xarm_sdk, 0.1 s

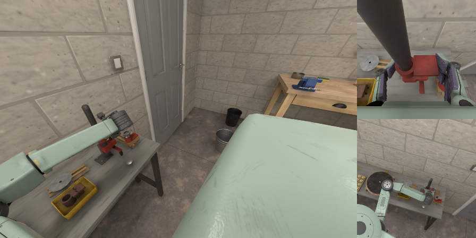R 814 -204 175, 78 13 -62, 16 -99 -1, 84. Base. Camera 210 -70 609, 49 -65 -58, -80 -61 0
arm.set_servo_cartesian([814.2, -204.4, 175.2, -179.4, -52.0, 8.8])
arm.set_gripper_position(594)
base.move(0.0, 0.0, 0.0)

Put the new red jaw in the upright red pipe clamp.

arm.set_servo_cartesian([813.9, -204.3, 153.5, -179.5, -51.8, 8.9])
arm.set_gripper_position(512)
